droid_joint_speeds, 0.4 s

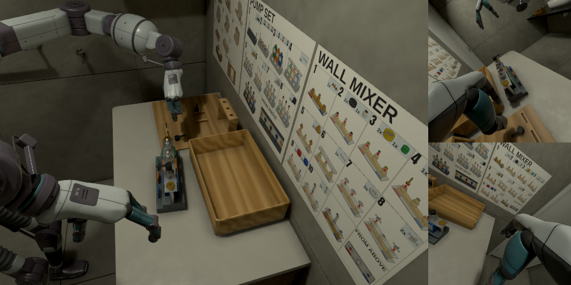R joints 62 60 -16 125 60 -99 38, 613 -354 1210, 1 0 -100, 100 0 1, 119, tips 21 -14 152, 30 130 154, 6 130 154. L joints 105 56 -91 92 118 -61 -56, 718 235 1050, 2 -2 -100, -13 99 -2, 18, tips 21 -31 153, 22 -85 155, 8 -54 93. Torso joints 513. Camera 765 -637 1711, 10 72 -69, 99 -11 2

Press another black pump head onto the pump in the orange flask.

[-0.01, 0.00, 0.00, 0.00, 0.00, 0.00, 0.00, 0.00, 0.000, 0.000, 0.000, 0.000, 0.000, 0.000, 0.000, 0.000, 0.000, -0.21, -0.02, 0.02, -0.12, -0.01, 0.04, -0.25, 0.84, 0.000, 0.000, 0.000, 0.000, 0.000, 0.000, 0.000, 0.000, 0.000, 0.002]
